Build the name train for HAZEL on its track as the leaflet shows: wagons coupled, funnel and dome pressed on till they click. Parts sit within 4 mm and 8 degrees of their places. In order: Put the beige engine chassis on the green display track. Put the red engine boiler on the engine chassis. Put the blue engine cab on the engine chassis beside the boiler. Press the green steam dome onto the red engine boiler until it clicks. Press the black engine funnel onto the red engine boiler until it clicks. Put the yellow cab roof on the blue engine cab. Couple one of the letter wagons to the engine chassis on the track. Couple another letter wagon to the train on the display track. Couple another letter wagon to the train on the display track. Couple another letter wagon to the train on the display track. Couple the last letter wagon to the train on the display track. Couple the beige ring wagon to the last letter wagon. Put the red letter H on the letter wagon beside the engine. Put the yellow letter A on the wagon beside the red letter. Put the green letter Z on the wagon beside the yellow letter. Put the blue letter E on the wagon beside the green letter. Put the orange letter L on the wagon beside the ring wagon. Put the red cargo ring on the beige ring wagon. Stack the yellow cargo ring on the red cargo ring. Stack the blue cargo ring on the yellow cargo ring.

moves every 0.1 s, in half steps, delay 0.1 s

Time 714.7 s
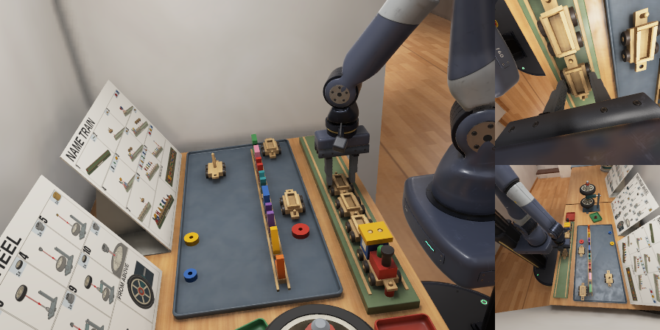C532 R536637445500600500400500495042e579508428

R421486484
R411498483
R414508483
R421518481
R439522486
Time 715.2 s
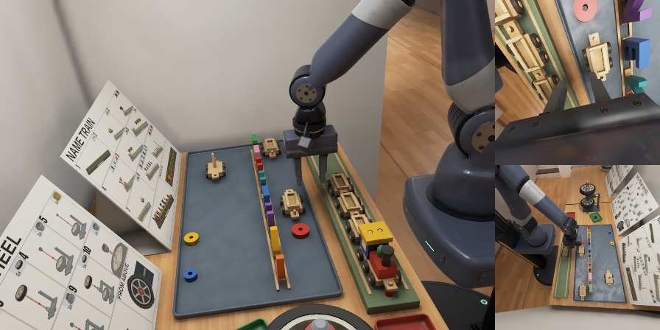C532 R516637441501600501400501495042e565512429

R462522492
R483514497
R496506498
hold
hold
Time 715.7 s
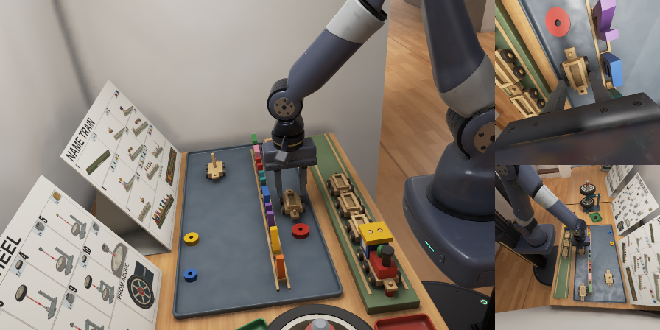C532 R509641439501600500400501495042e559515429

hold
hold
R500508503
R501518504
R501518501
R501514501500500500476
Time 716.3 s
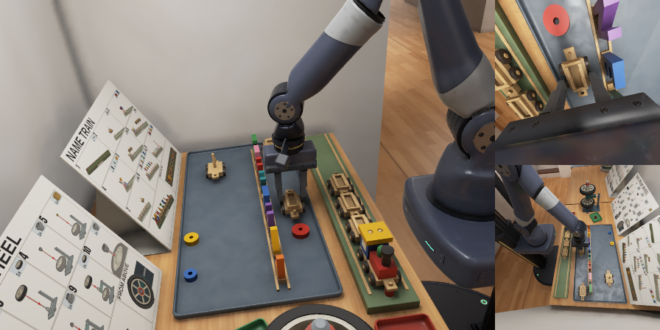C532 R509644439500600500400501495042e557516429

R501508501
hold
hold
hold
hold
R500496500
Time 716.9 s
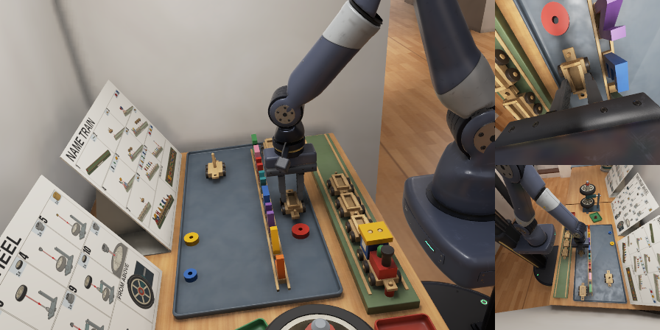C532 R509645440501600500400501495027e556517430

R500478500
R501460501499496501500
R510454510500478500500
R517460517500456500500
R519470520500442500500
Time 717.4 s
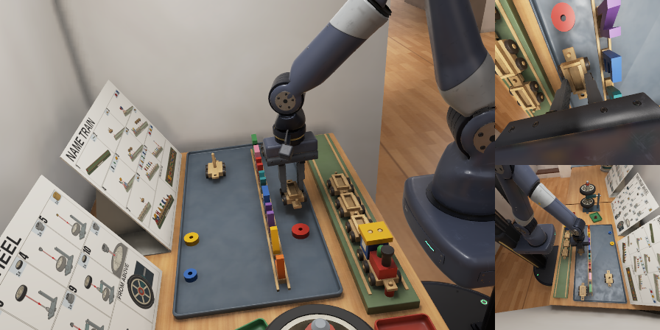C532 R510636441500600500402500478027e563513429

R519482520500436500500
R518488522501434499500
R518488522501436499500
R518490522501436499500
R521492522500436500500
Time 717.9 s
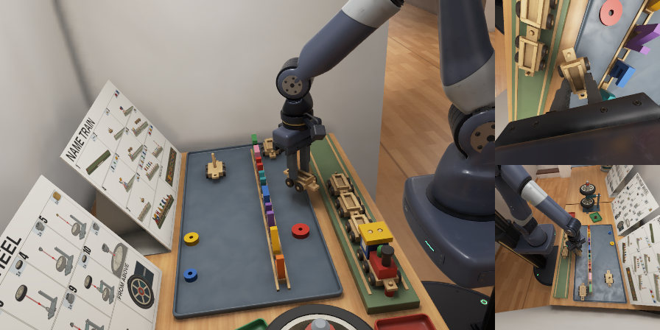C532 R515633447500600500432500427027e569511430

R521492522500436500500
R521492522501436499500
R521492522501434499500
R519494523500434500500
R519494523501436501500
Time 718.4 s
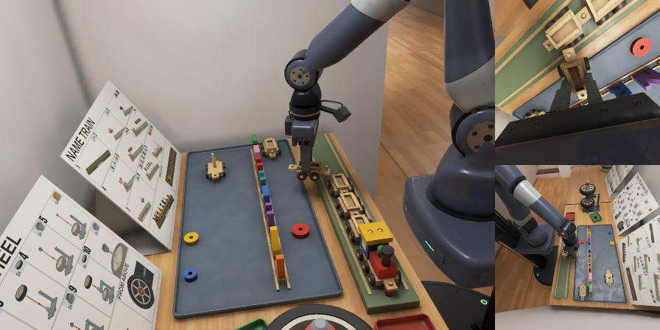C532 R520631453500600500486500401027e573509431

R521496522501436501500
R522496520501436499500
R521496522501434499500
R521496522501434499500
R521498522501436499500
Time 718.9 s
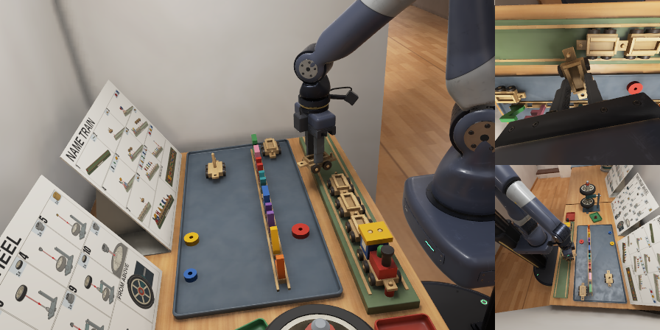C532 R526630458500600500545500411027e577509432

R522500520500436500500
R522502520500434500500
R522502520501436499500
R522504520501436499500
R522506517500436500500
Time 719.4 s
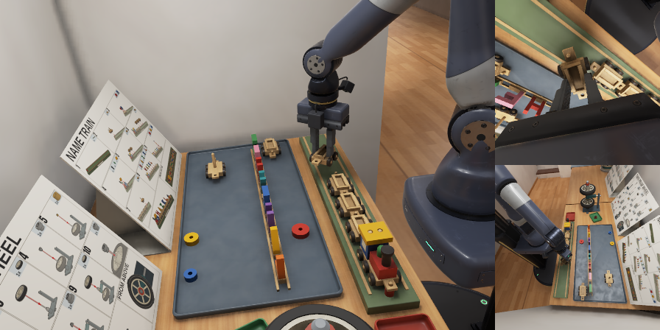C532 R532631464500600500588500452027e579508434

R524510516500436500500
R521514510501438499500
R518518505501444499500
R513522499500458500500
R509522495500474500500
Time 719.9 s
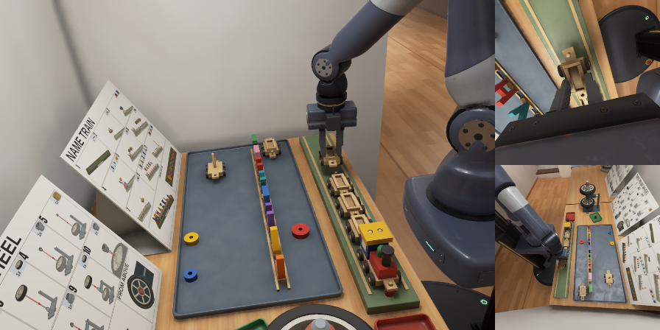C532 R537636466500600499600500505027e578509436

R503512494500488500500
hold
hold
R500500500
R500504497
R500506497500502500500
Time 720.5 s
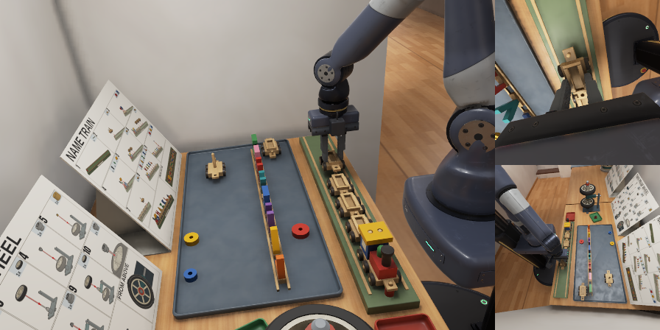C532 R537637465500600500600500508027e577509437

R500508497
R500508500
R500508500
R500508500
R501508499
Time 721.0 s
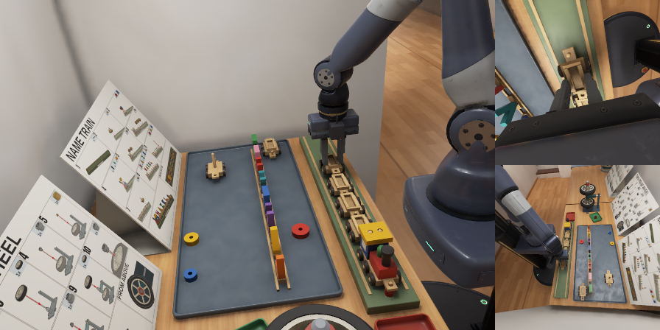C532 R537639465500600500600500507027e575510438

R500510500
R500510500
R500508500
hold
hold
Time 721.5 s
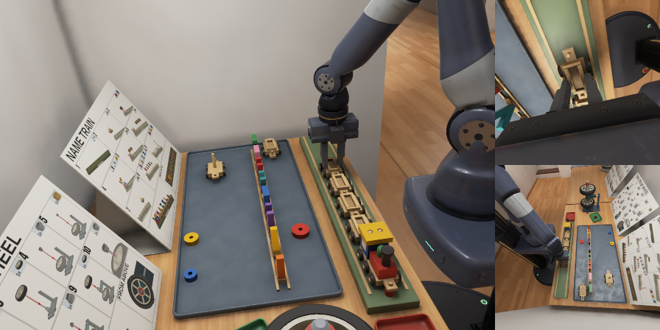C532 R537641465500600500600500507027e573511439

R501502501501500501510
hold
hold
R500498500
R500496500
R496484504
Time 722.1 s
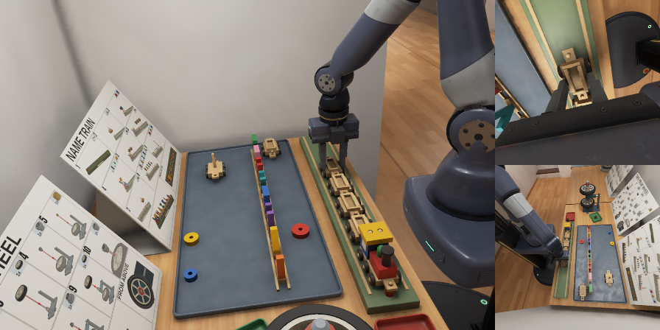C532 R537641465500600500600500507037e574511439

R488470514
R469468538
R449476560
R439486572
R436492575
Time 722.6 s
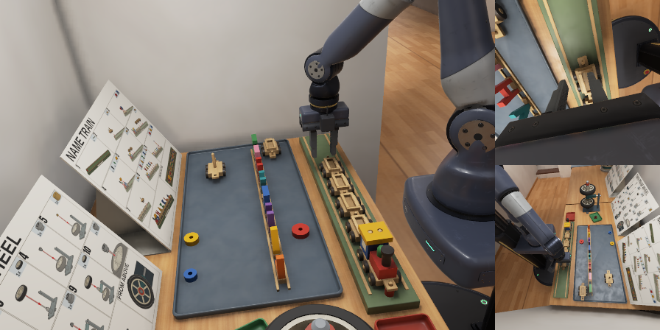C532 R527635476500600500600500507037e571512443

R436496578500500500500
R435500576
R435504576
R436506575
R442510569
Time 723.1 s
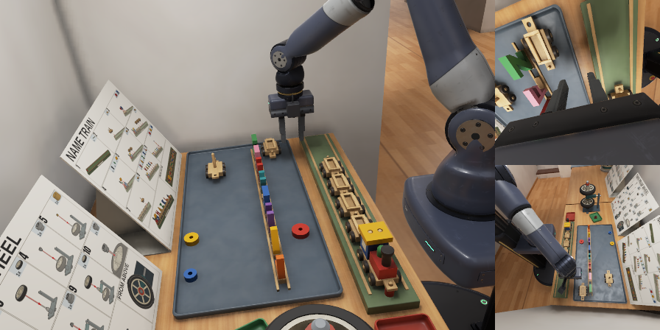C532 R511635495500600499600500507037e559522455

R449514563
R464516546
R478514526
R490508510
R497502503
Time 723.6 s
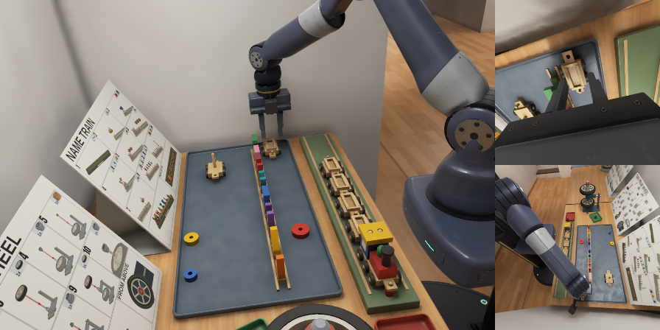C532 R501639508500600499600500507037e552530463

hold
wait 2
R501498499
R503498497
hold
R501498499
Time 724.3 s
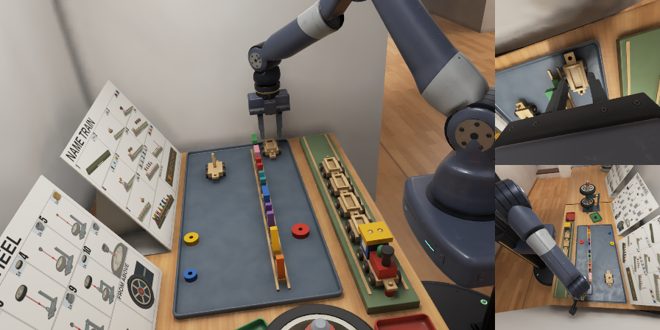C532 R501639508500600500600500507037e552530462

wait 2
R499512499
R494526500
R494530500
R499524499500500500480
R500512497
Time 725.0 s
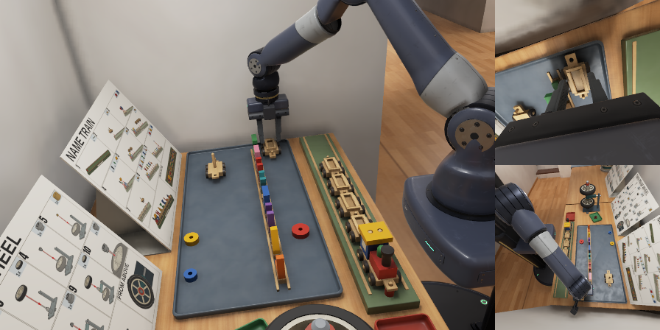C532 R500644508500600500600500507036e550533464

hold
hold
R503498500500502500500
R504482499500506500500
R510464496500514500500
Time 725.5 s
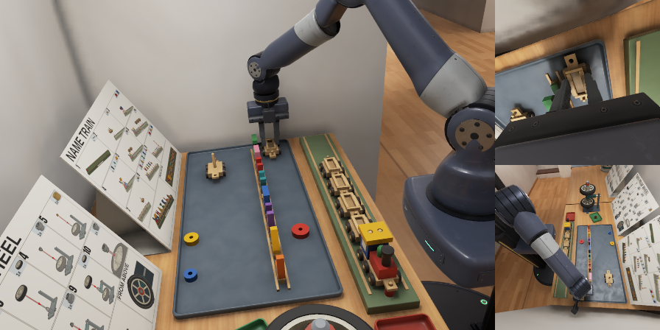C532 R500644508500600500600500505027e550533464

R517464492500534500500
R526476489500556500500
R527486488500566500500
R529490486500566500500
R529492486500566500500
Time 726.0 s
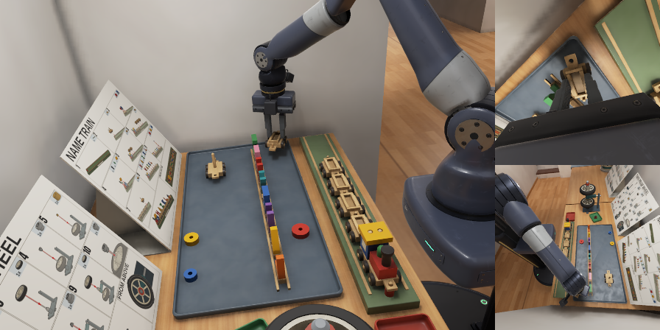C532 R506638505500600500591500458027e555527460

R529492486499568501500
R529494486499568501500
R529494486500568500500
R529496486500566500500
R529496486500568500500
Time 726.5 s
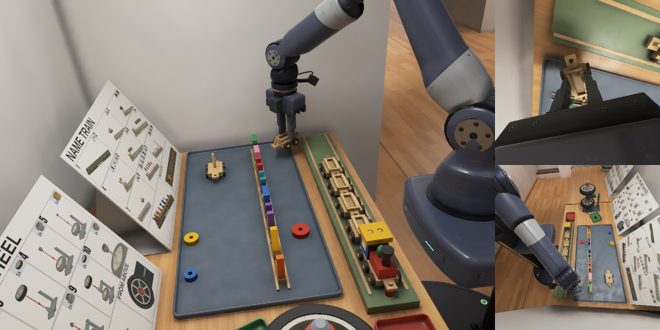C532 R514637501500600500543500410027e560522457

R529496486500568500500
R527496485500568500500
R527496485499566501500
R527498485499566501500
R529498484500568500500
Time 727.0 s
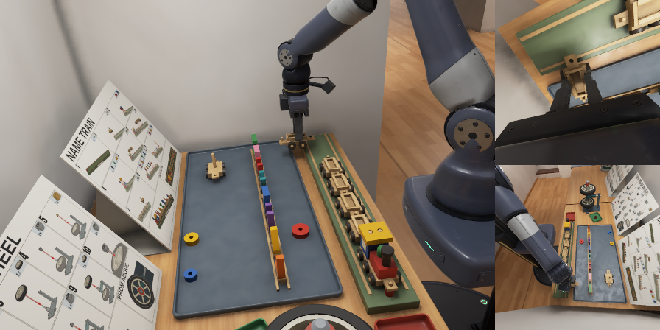C532 R521636497499600500487500401027e565519454

R527498485499568499500
R527498485500568500500
R529500484499568501500
R527498482499566501500
R524498482500568500500
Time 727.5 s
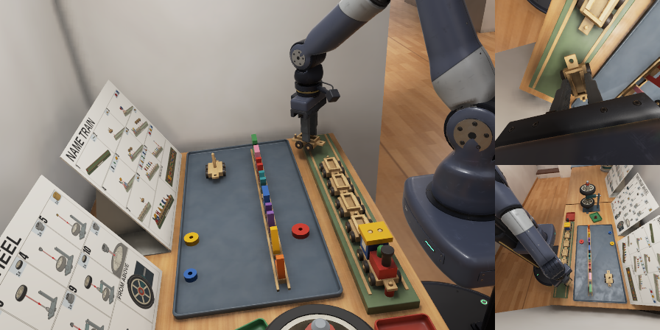C532 R529636493500600500426500432027e569516451

R524500482500568500500
R524500482500566500500
R523500481500564500500
R522502479500558500500
R519502476500544500500
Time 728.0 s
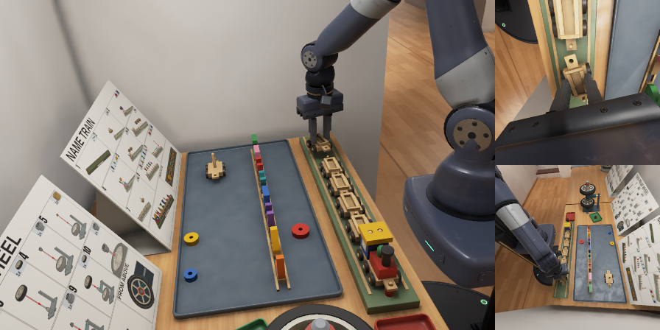C532 R535636488500600500401500484027e573513448

R512502478500528500500
R506500486500514500500
hold
hold
hold
hold
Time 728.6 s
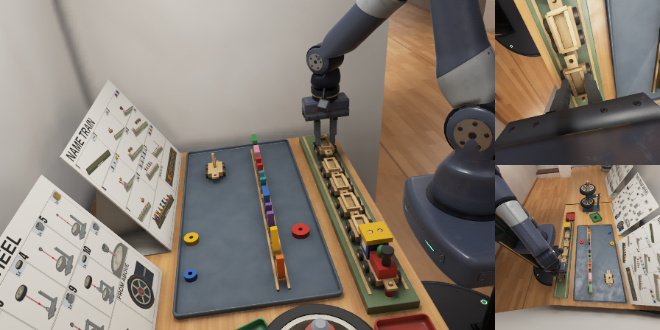C532 R536636485500600500400500493027e574513446

hold
R500500500
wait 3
R500502500500502500500
R499506499
R499508499
R501508499
R501508499
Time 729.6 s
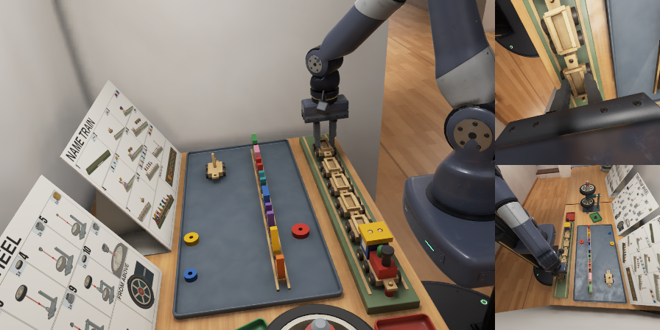C532 R536638485501600500400501494027e573513447

R500508500
R500510500
R500510500
R500508500
R500506500
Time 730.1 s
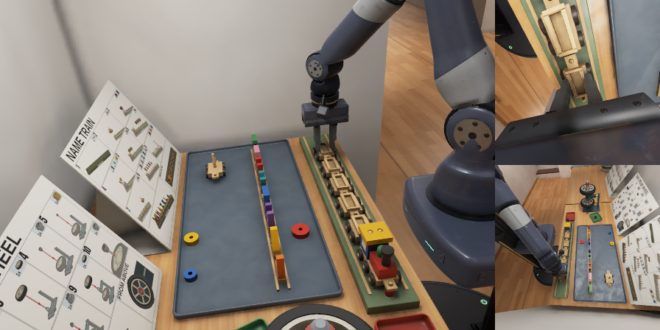C532 R536641485501600500400501494027e571514449

hold
hold
R500500500
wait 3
R500500500500500500510
hold
hold
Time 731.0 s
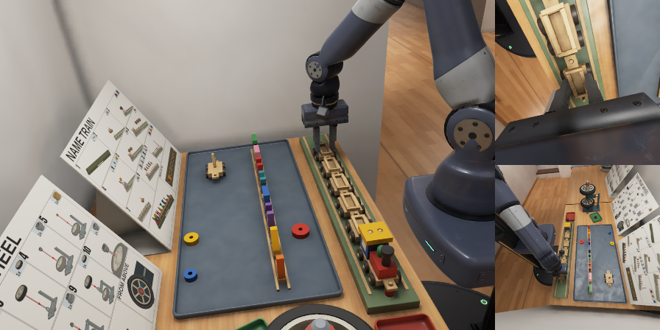C532 R535641485501600500400501494037e571514449

hold
R499492499
R494474500
R475458499500500503530
R441456499
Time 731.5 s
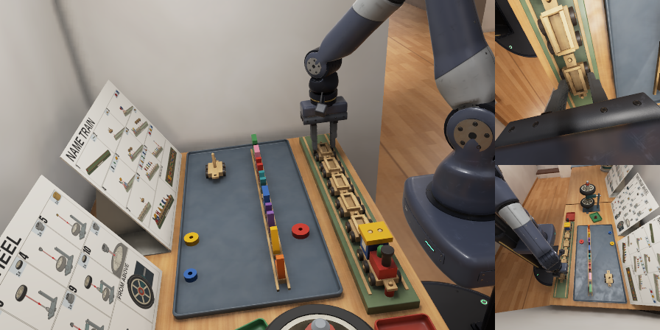C532 R533636485500600500400500493042e573513447

R410462498
R394474496
R393486495
R388492496
R390494498
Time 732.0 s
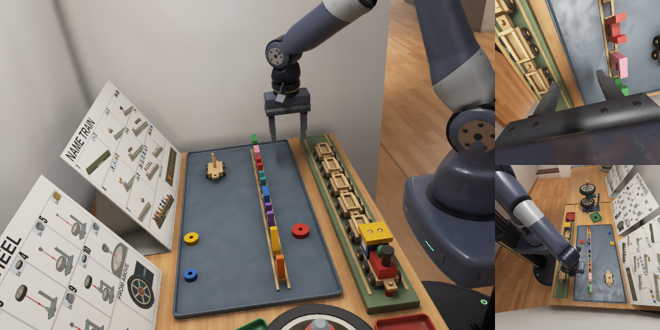C532 R506630485500600500400500494067e560518447

R388498496500498500500
R391502496
R390504498
R393504498
R397506496
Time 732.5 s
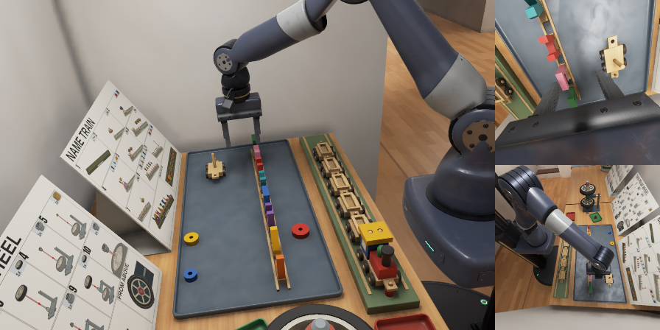C532 R475631484501600500400501493067e542532450

R412506498
R435506499
R463504499
R484502501
hold
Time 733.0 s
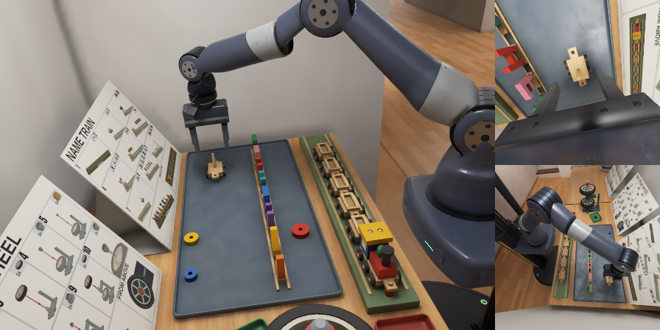C532 R460632484501600501400501493067e532543451

R501498499
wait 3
R503498500
R504498502
hold
R503498500
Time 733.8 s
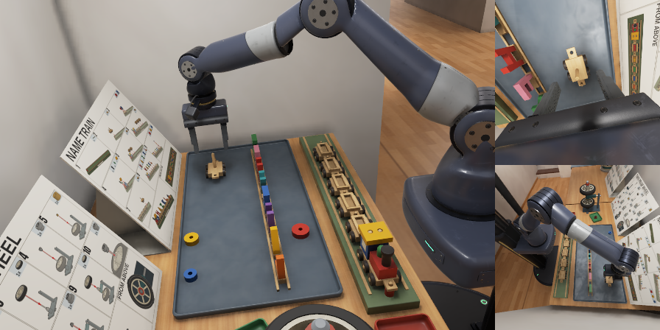C532 R460632484500600501400500493067e532542451

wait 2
R503508500
R503522500
R503540500
R501552501
R501556501
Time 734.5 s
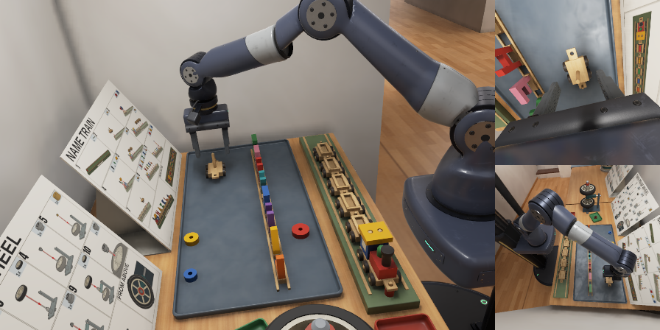C532 R461638484500600500400501493067e530545452

R503552500
R501538499
R501526499
R500512500
hold
